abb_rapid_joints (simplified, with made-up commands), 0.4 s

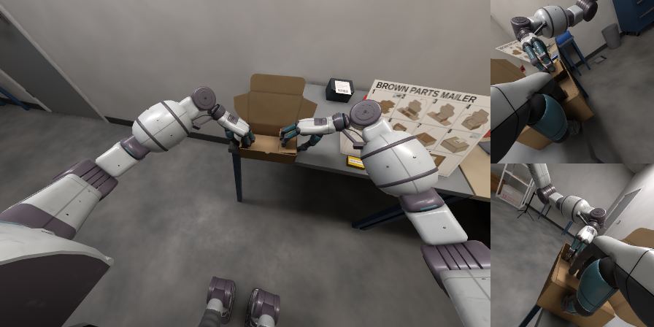R joints 61 36 -35 98 98 -73 -59, 659 -71 859, -1 36 -93, -5 93 36, 49, tips 21 22 153, 30 91 154, 6 92 155. L joints 60 42 -38 100 91 -74 -58, 648 138 805, 0 -16 -99, 1 99 -16, 3, tips 23 -47 152, 29 -71 154, 6 -71 152. Torso joints 439. Base. Camera 201 16 1381, 53 13 -84, 23 -97 0
T_ROB_R: MoveAbsJ [61.2,36.4,-35.2,98.3,97.6,-73.3,-58.9], v10, fine, tool0;
T_ROB_R: g_MoveTo 48.6;
T_ROB_R: Set_thumb [21.1,22.5,153.4];
T_ROB_R: Set_index [29.6,91.3,154.4];
T_ROB_R: Set_middle [6.1,91.6,154.7];
T_ROB_L: MoveAbsJ [60.2,42.3,-38.4,99.5,90.9,-73.7,-57.6], v10, fine, tool0;
T_ROB_L: g_MoveTo 3.3;
T_ROB_L: Set_thumb [22.9,-47.4,151.7];
T_ROB_L: Set_index [29.0,-71.5,154.0];
T_ROB_L: Set_middle [6.0,-70.7,152.1];
Set_torso [439.5];
Set_base [0.0,0.0,0.0];

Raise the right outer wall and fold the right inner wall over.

T_ROB_R: MoveAbsJ [61.8,36.3,-35.9,98.2,96.6,-73.5,-58.3], v10, fine, tool0;
T_ROB_R: g_MoveTo 44.4;
T_ROB_R: Set_thumb [21.6,26.1,153.3];
T_ROB_R: Set_index [29.6,91.0,154.6];
T_ROB_R: Set_middle [6.1,91.5,154.7];
T_ROB_L: MoveAbsJ [60.0,42.0,-38.6,98.9,90.8,-73.5,-58.1], v10, fine, tool0;
T_ROB_L: g_MoveTo 0.0;
T_ROB_L: Set_thumb [22.9,-64.4,145.7];
T_ROB_L: Set_index [29.2,-56.9,148.1];
T_ROB_L: Set_middle [7.0,-63.7,149.1];
Set_base [0.1,0.0,0.0];
